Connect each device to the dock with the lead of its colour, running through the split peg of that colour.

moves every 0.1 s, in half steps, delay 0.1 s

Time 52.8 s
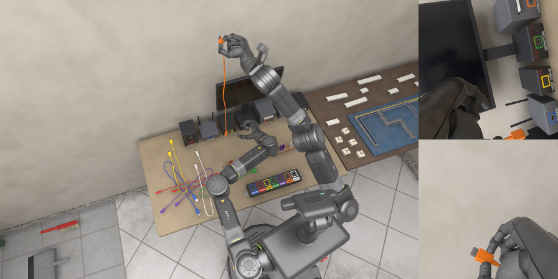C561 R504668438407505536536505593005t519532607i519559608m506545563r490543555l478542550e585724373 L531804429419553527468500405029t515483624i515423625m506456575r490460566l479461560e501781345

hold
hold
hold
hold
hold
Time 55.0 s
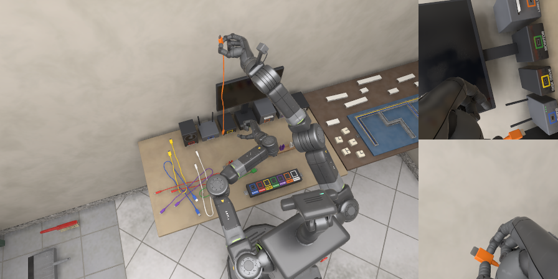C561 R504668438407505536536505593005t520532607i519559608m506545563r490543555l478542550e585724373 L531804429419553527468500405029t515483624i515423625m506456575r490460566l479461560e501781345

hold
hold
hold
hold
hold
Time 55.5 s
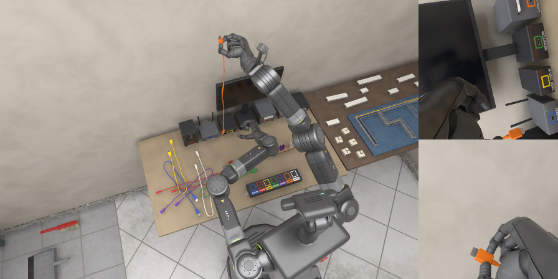C561 R504668438407505536536505593005t519532607i519559608m506545563r490543555l478542550e585724373 L531804429419553527468500405029t515483624i515423625m506456575r490460566l479461560e501781345

hold
hold
hold
hold
hold
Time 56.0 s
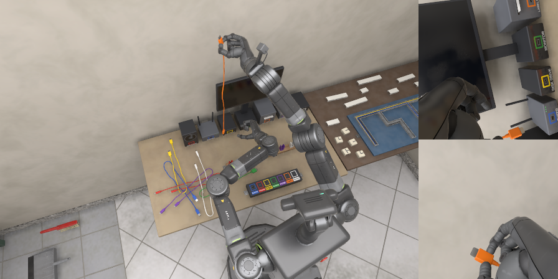C561 R504668438407505536536505593005t519532607i519559608m506545563r490543555l478542550e585724373 L531804429419553527468500405029t515483624i515423625m506456575r490460566l479461560e501781345

hold
hold
hold
hold
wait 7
L477514505500496502500t500498501i500501501
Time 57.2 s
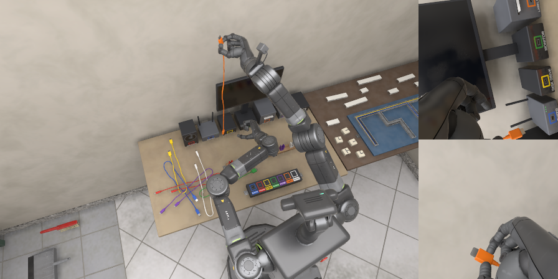C561 R504668438407505536536505593005t519532607i519559608m506545563r490543555l478542550e585724373 L531804429419553527468500405029t515483624i515423625m506456575r490460566l479461560e501781345

L450532513500494502500t500495501i500504501
L429542520500492502500t500495500
L421540522501494504500t500495500i500506500
L426530518t500495499i500505499m500500499r500500499
L445514512t501487497i501514497m500500497r500500497l500500498
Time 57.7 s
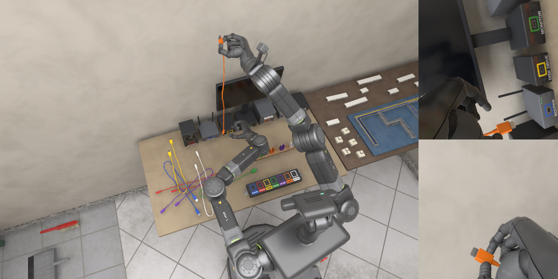C561 R504668439407505536536505593005t519532607i519559608m506545563r490543555l478542550e585724373 L517812433417551523473499404022t515479624i516427626m506456575r490460566l479461560e496785343

L471504506502500500500t500498499i500503499m500500499r500500499l500501500
R503498495 Lt500503501i499498501m500500501r500500501l500500501
Ll500500501
hold
Li500499500
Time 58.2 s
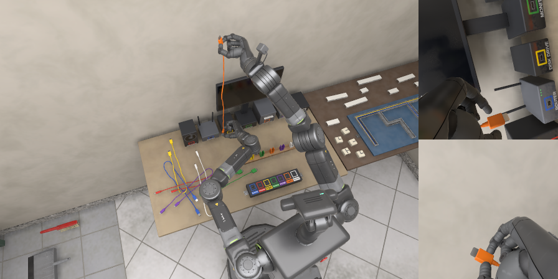C561 R504668438407505536536505593005t519532607i519559608m506545563r490543555l478542550e585724373 L510815436417550523473500404017t515476624i515431626m506456574r490460566l479461560e493786341

hold
hold
hold
hold
hold
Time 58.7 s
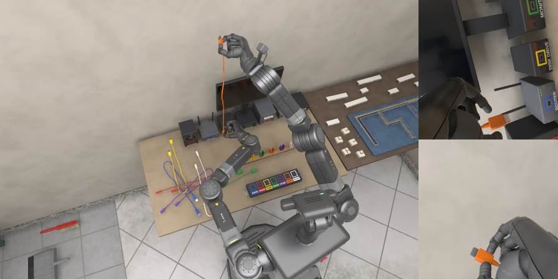C561 R504668438407505536536505593005t519532607i519559608m506545563r490543555l478542550e585724373 L510815436417551523473500404019t515477625i515430626m506456574r490460566l478461560e493786341

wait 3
Lt500494500i500505500
L501498496
Lt500494500i500506500
Lt500495500i500506500
Lt500495500i500506500
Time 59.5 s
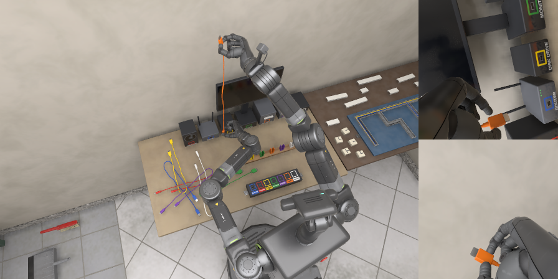C561 R504668438407505536536505593005t519532607i519559608m506545563r490543555l478542550e585724373 L510815435417550523473500404011t515471625i515435626m506456574r490460566l478461560e493786341

Lt500495500i501506500
Rt500508496i501492496 Lt499499500i500503500
Lt500494498i501507498m500500499r500500499
Lt501489496i502512496m500500497r500500497l501500497
Lt502484494i503515494
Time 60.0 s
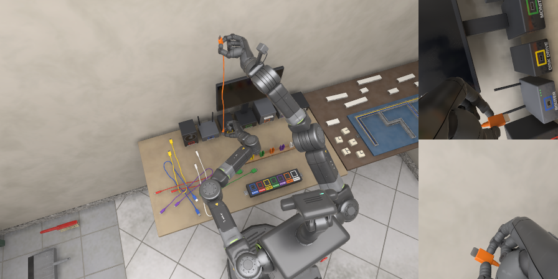C561 R504668438407505536536505593005t518532607i518559609m506545563r490543555l478542550e585724373 L510815435417551523473500404006t515468625i516440626m506456574r490460566l478461560e493786341

Lt502485495i502513495m500500497r500500497
Lt502484495i502514495m500500497r500500497l501500497
Li502515495m500500497
Lt502485496m500500497r500500497
Lm500500497r500500497l500500498
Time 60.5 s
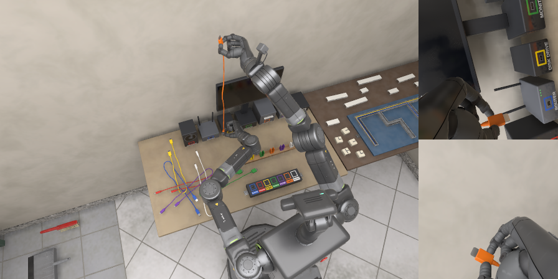C561 R504668438407505536536505593005t518532607i518559609m506545563r490543555l478542550e585724373 L510815435417551523473500404004t515467624i516440626m506456569r491460561l479461555e493786341

hold
Lm500500497r499499497l500499498
hold
Lm500500497l500499499
hold
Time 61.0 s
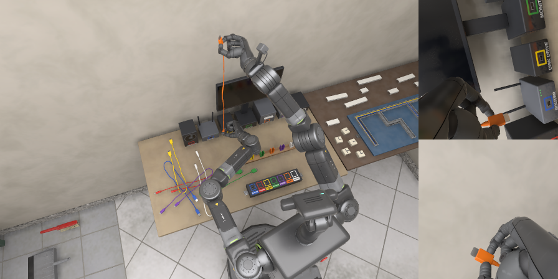C561 R504668438407505536536505593005t518532607i518559609m506545563r490543555l478542550e585724373 L510815435417551523473500404004t515467624i516440626m506456565r490459558l479460552e493786341

Lm500499498r500499499l500499499
R503498497 L503498497t502483494i502517493
R516508500500504500500 L521502485502508500500t503478492i503522491r500498499l500499499
R536520504500506498500t500507496i501493496 L546504469502516498500t503477491i504523490e484502493
R556534512500510498500i501492496e559534563 L573508451500524498500e481504490
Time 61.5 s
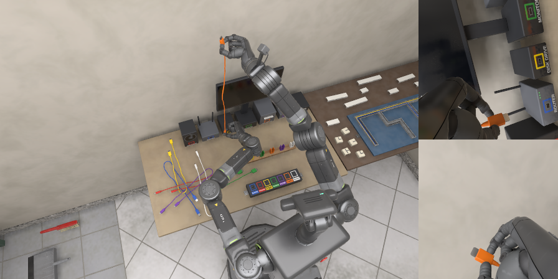C561 R506670439407505537537505593005t518532607i518559609m506545563r490543555l478542550e587725375 L513815433418551527469500405004t515467624i516441625m507455563r490458556l478458551e492787341

R573542515498512498500t500509495i502491495e569536565 L591510441500532500500e484510491
R579550515497514497500t500510495i502490495e572540558 L604512434502536500500e488514492
R579550515499514496500t500511494i502489494 L604512432502536498500e497514497
R578550518499514496500t501512493i502488493 L603512430502536498500e504514499
R578548518497514497500t501513493i503487493 L604514432500536498500e511516502
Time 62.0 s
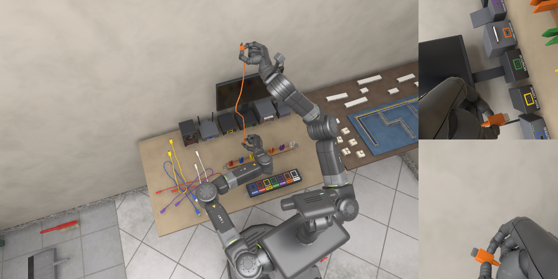C561 R526682444413507548549505587005t518532607i518560609m506545563r490543555l478542550e605735390 L539818419430551550443502418004t515466624i516440625m507455563r490457556l478458551e489789339

R578550518497516495500 L606514432500536498500e515516505
R577548516497516495500 L602512433502536500500e520514508
R577550516497516497500i500487492 L603514430502536498500e524524507
R577548516497514497500 L604514432502536498500e532562497
R577548516499514496500 L602512435502536498500e537576492
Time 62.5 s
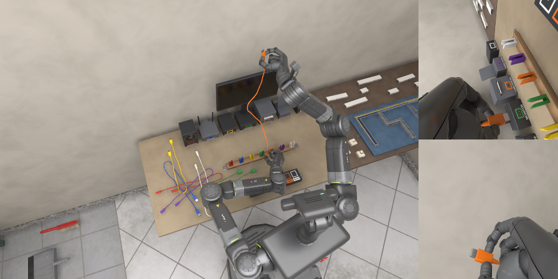C561 R547696450421511560561506579004t518533606i521559609m506545563r490543555l478542550e622745398 L567823401451551571419503442004t515466624i516440626m507455563r490457556l478458551e493794340

R577550516499514496500 L600514433502536498500e543580489
R569554516497514497500t502511494i500488493 L590524441502532500500e542578485
R560560513497512497500t502507496i499492495 L581540447500530500500e543590470
R539562508500508498500t502506497i499493496 L555558463500520500500e533594454
R521564504500504498500 L530570477502512498500e522592444
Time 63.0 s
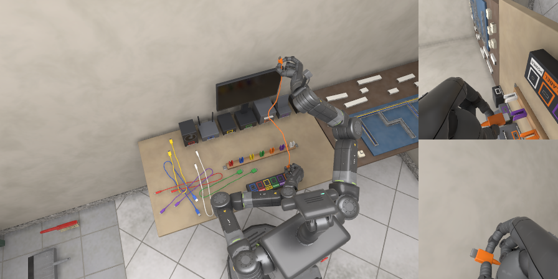C561 R566712454429514569570505571005t519532607i519560609m506545563r490543555l478542550e639755400 L593830387475551582405504468004t515466624i516440626m507455563r490457556l478458551e504815336

R506556499i500493497 L510572490e515586439
R500544498 L501560496500502500500e516572441
R499524496 L500536498e512544461
L500512498
R499498496
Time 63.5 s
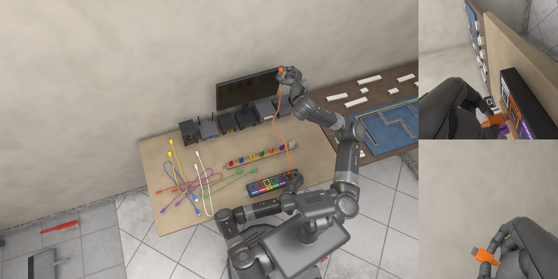C561 R568723455429515569571505571005t519532607i518560609m506545563r490543555l478542550e645763400 L595845385478551583404505471004t515466624i516440626m507455563r490457556l478458551e508835322

hold
hold
hold
R498496498
R496496499
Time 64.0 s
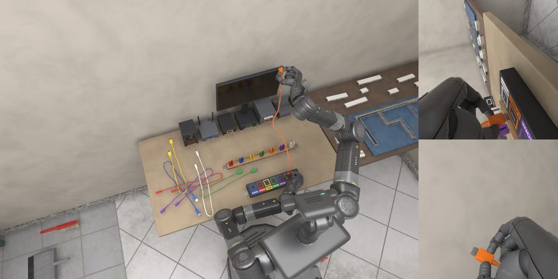C561 R568724455430515569571505571005t519532607i518560609m506545563r490543555l478542550e645763400 L595845385478551583404505471004t515466624i516440626m507455563r490457556l478458551e508835321

hold
hold
R499498496500502500500
hold
hold
